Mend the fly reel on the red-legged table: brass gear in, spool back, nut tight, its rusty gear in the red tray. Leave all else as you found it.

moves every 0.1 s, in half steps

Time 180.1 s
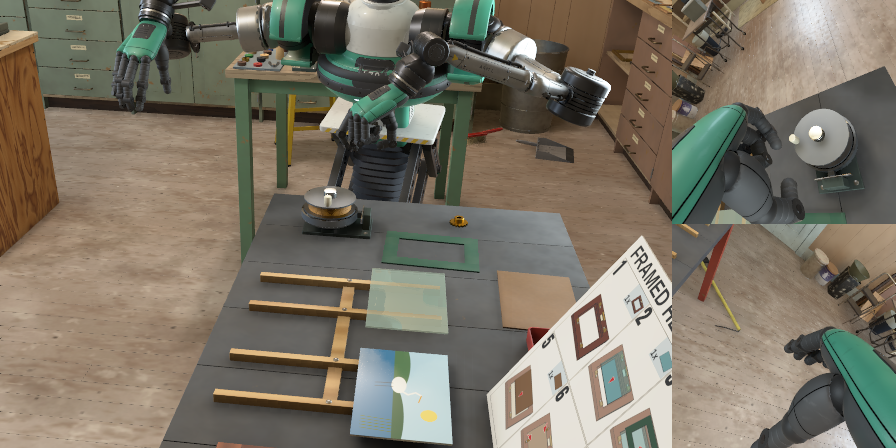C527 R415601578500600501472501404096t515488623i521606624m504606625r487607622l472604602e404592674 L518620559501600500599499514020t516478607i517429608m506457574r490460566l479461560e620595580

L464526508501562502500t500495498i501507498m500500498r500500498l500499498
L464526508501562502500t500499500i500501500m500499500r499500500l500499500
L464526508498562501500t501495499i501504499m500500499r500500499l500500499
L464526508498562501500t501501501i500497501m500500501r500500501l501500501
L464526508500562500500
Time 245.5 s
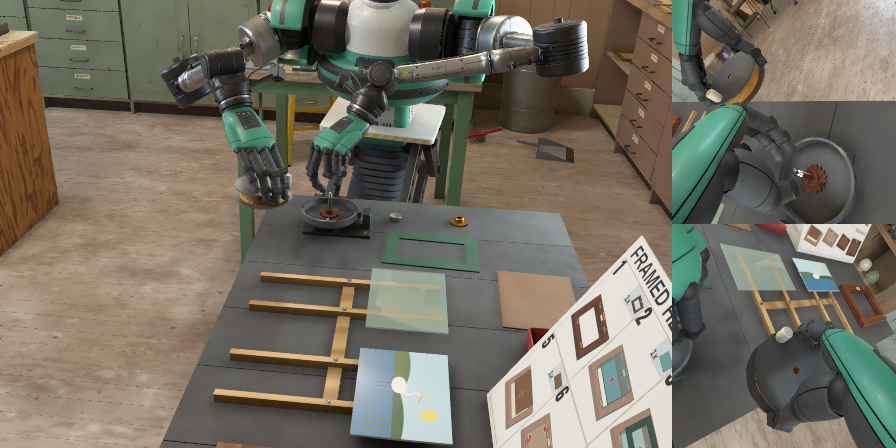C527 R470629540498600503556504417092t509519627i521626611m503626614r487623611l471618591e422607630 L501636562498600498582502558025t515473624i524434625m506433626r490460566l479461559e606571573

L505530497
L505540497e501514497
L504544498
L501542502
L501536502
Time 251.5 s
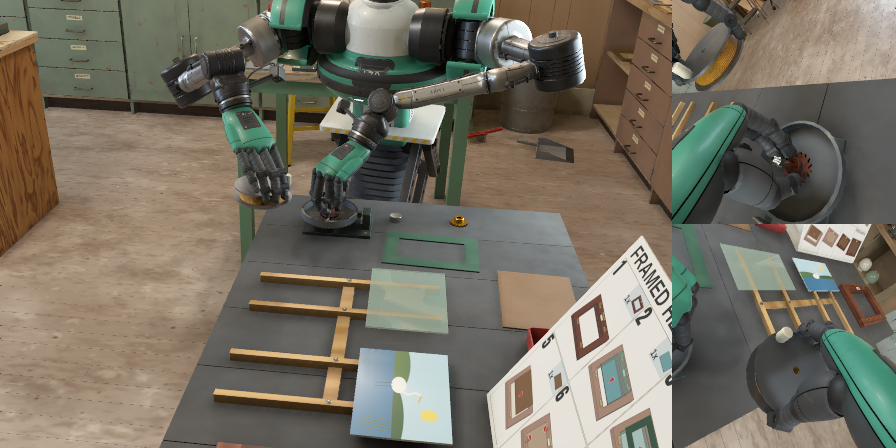C527 R470629540498600503556504417092t509519627i521626611m503626614r487623611l471618591e422607630 L502649561498600498581502559014t515469624i523438625m506441625r490460566l479460559e605577572

Lt501495499i500501500m501500500
Lt501495499r500500497l500500498
Lt501494498i499503499m500501499r500500497l500499498
Lt501493498l501499498
Lt501492498m499502499r500499497l501499498
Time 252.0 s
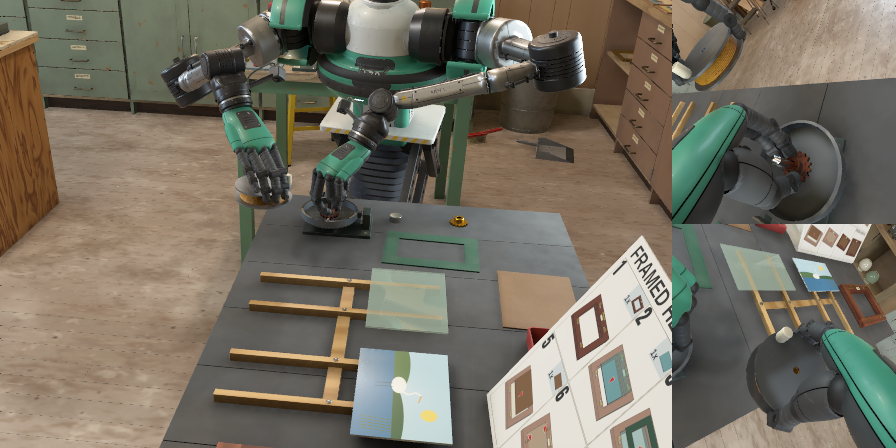C527 R470629540498600503556504417092t509519627i521626611m503626614r487623611l471618591e422607630 L502649561498600498581502559013t515468624i523439625m506441624r490460561l479460555e605577572

Lt501491497i500503499l500499498
Lt501490497r500499497l500500498
Li500504499l500500498
Lr500499498l500499498
hold
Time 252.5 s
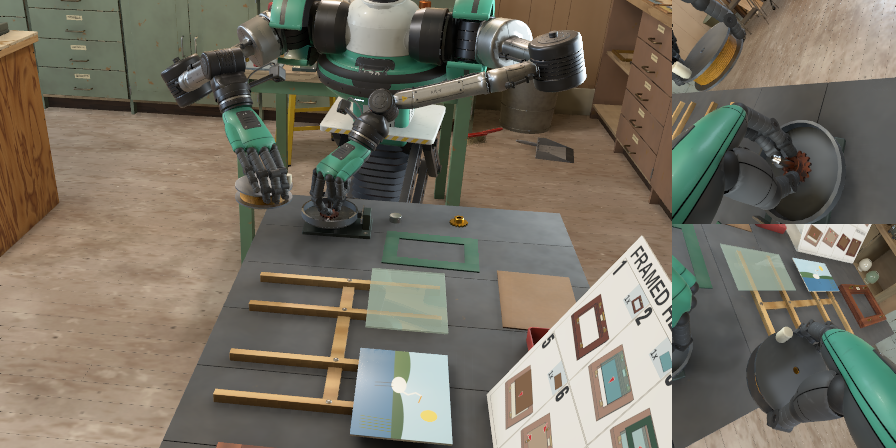C527 R470629540498600503556504417092t509519627i521626611m503626614r487623611l471618591e422607630 L502649561498600498581502559012t514467624i524439625m506442624r490459557l478459552e605577572

Lr500499499
Lr500499499
L498490501t502491498
L498474501r500499499
L499462498
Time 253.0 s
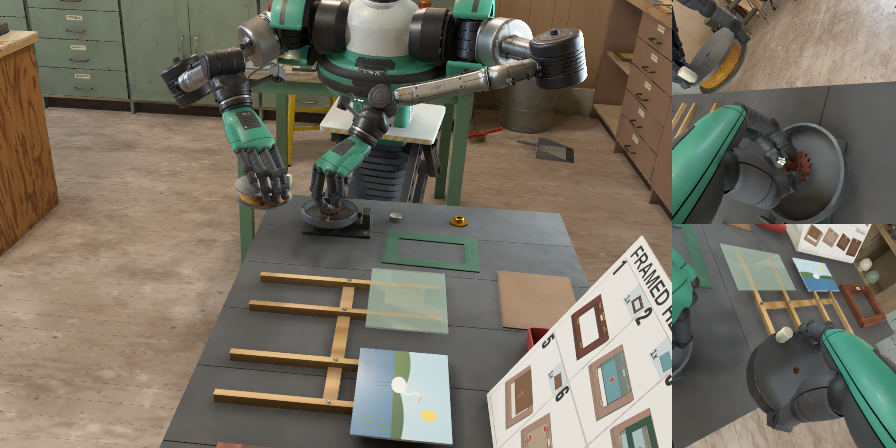C527 R470629540498600503556504417092t509519627i521626611m503626614r487623611l471618591e422607630 L502646561498600498581502558009t515465624i524441624m506443624r490457556l478458551e605576572

L499456498
L500454500t501494498m500502500
L498452501t501494498
L500462500e503476505
Li500501500
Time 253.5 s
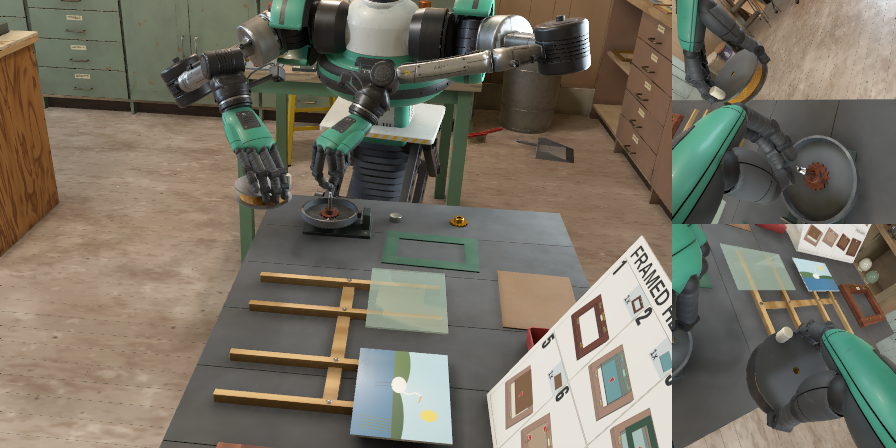C527 R469629540498600503556504417092t509519627i521626611m503626614r487623611l471618591e422607630 L502635561498600498581503559000t516457621i523443624m506445624r490457556l478458551e606570573

Lt499509503i500496502m501497502r500501502l501501502
Lt499508502i500496501m501497501r500503510l501503509
Lt499502501i500499500m501500500l501503508
Lt500499500i500500499m500500499
Lt500504500i500497500m500496500
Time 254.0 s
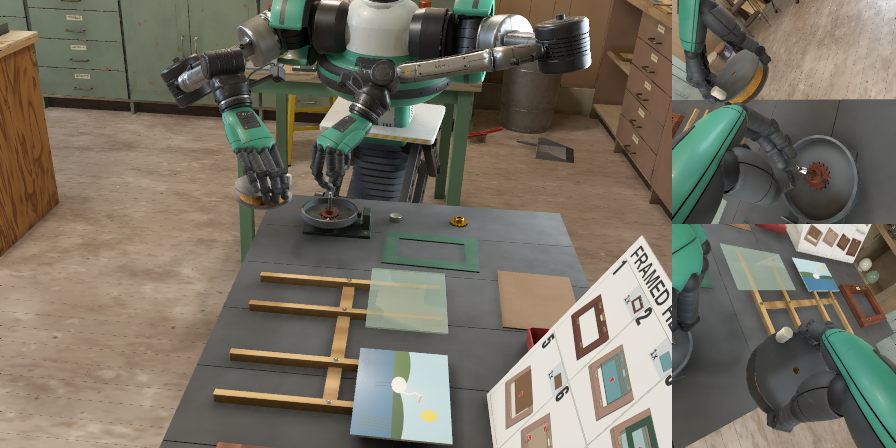C527 R470629540498600503556504417092t509519627i521626611m503626614r487623611l471618591e422607630 L502635561498600498581502559007t515463623i523440624m507443624r490460565l479461559e607570573

Lt500510501i500494501m500491501
Lt500510501i500494501m500491501
hold
hold
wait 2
L501506502
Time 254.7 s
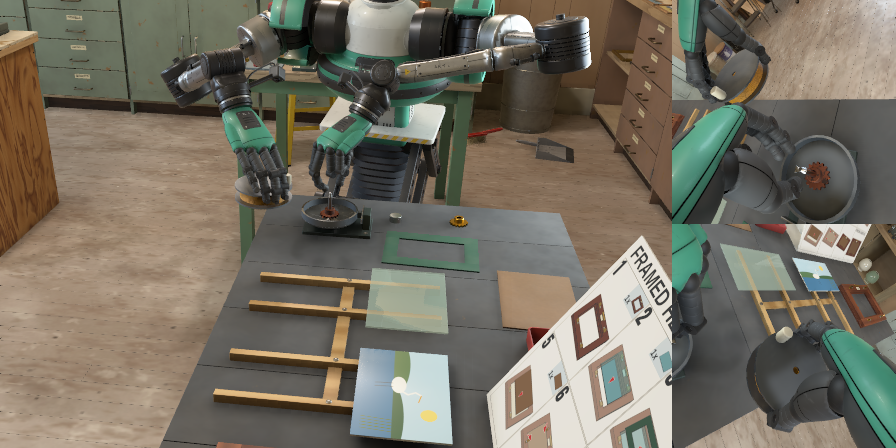C527 R470629540498600503556504417092t509519627i521626611m503626614r487623611l471618591e422607630 L502635561498600498581502559025t515473624i523433625m507433625r490460565l479461559e607570573

L499516503
L499526503
L500530500
L500534500
L501538502501500502500
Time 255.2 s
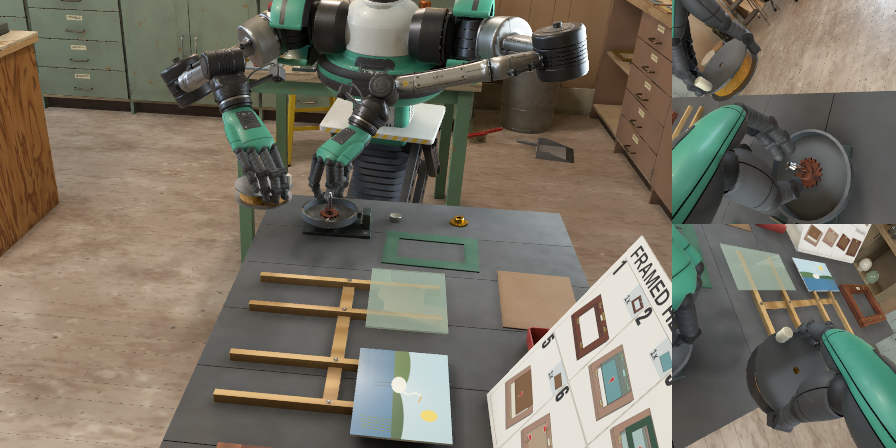C527 R470629540498600503556504417092t509519627i521626611m503626614r487623611l471618591e422607630 L502642561498600498581502559026t515473624i523433625m507433625r490460565l479461559e606573572

L501538502
L500534500
L500522500
L500508500
hold
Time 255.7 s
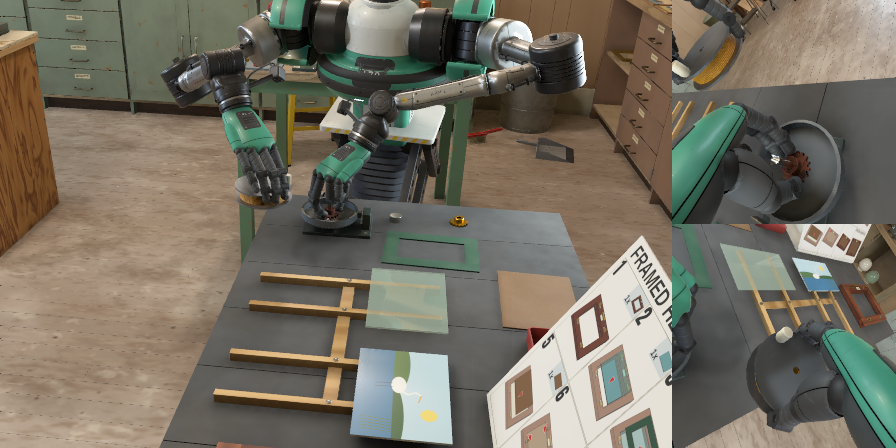C527 R470629540498600503556504417092t509519627i521626611m503626614r487623611l471618591e422607630 L502650561498600499581502559025t515473624i523433625m507433625r490460565l479461559e605578572

hold
Lt500496500i500504500m500504500
Lt500495500i500505500m500505500
Lt500495500i500505500m499500500
Lt500501500i500505500
Lt500495499i500503499m500504499
Lt501489497i499506498m500508498r500499498l500499498
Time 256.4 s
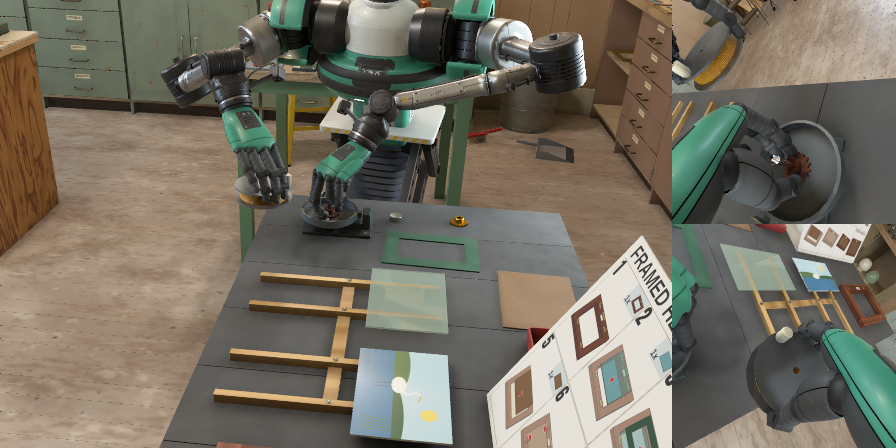C527 R470629540498600503556504417092t509519627i521626611m503626614r487623611l471618591e422607630 L502649561498600499581502559020t515471625i524437626m506435625r490460565l479461559e605578572

Lt502482494i499509496m500510496r500500497l500500497
Lr500500497l501500497
Lt502483495i499508497m500509497r500500497l501500498
Lr500500497l501499498
Lt501482494i498509497m500509496r500500497l500500498
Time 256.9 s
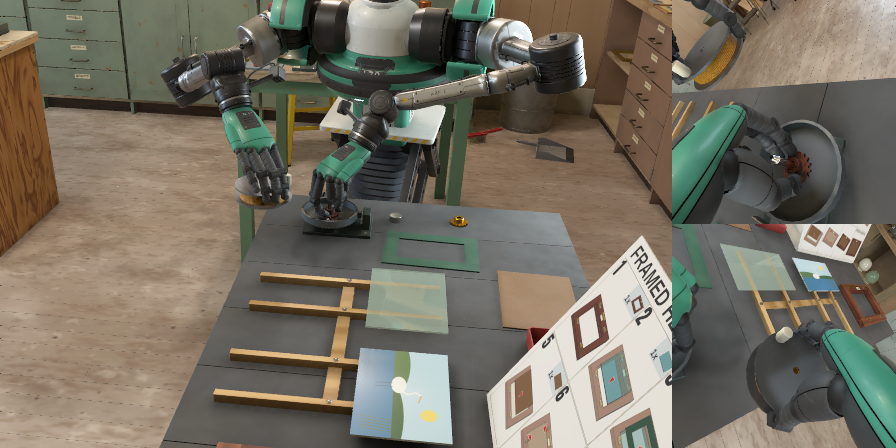C527 R470629540498600503556504417092t509519627i521626611m503626614r487623611l471618591e422607630 L502650561498600499581502559020t515470624i525437625m506435626r490460561l479460555e605578572

Lr500500497l500500498
Lt501485496i498508498m500508497l500500498
L501498502t501488496i498506498m500507497r500499498l500499498
L501490502l500499498e498488501
L501478502t502487496i499507498m500508497r499499498
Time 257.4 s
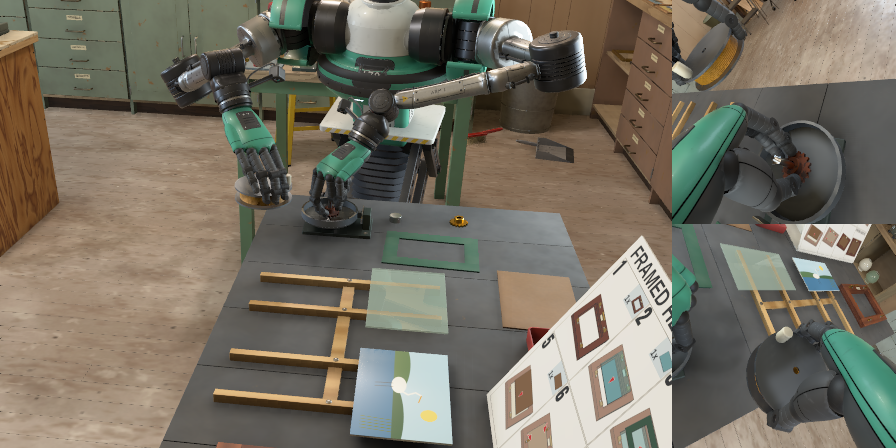C527 R470629540498600503556504417092t509519627i521626611m503626614r487623611l471618591e422607630 L502648561498600499581502559020t515470624i524436626m506435626r490459557l479459552e605577572

L501466502t502486496i499508498r499499499l500499499
L501460502t502488497i499507498m500507497
L498458501r500498499
L500458500
L501460502
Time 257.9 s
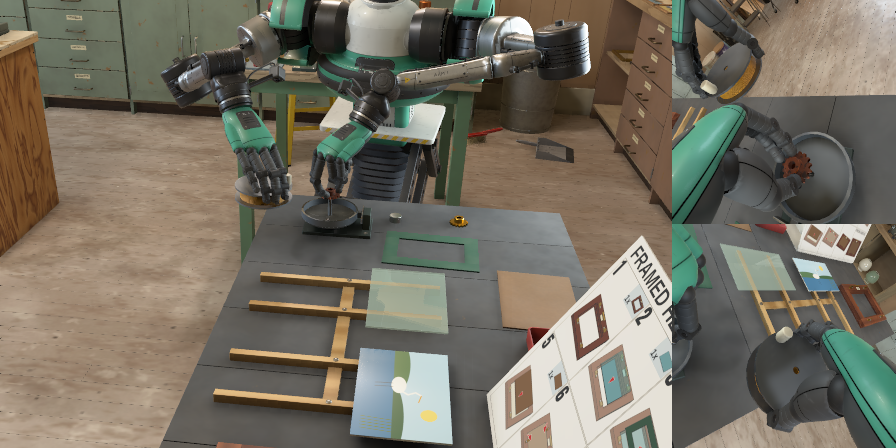C527 R470629540498600503556504417092t509519627i521626611m503626614r487623611l471618591e422607630 L502638561498600499581503559020t515470624i524437626m506435625r490457556l478459551e606572573

L500466500t501488497
L500482500
hold
L500498500
hold
L504498495
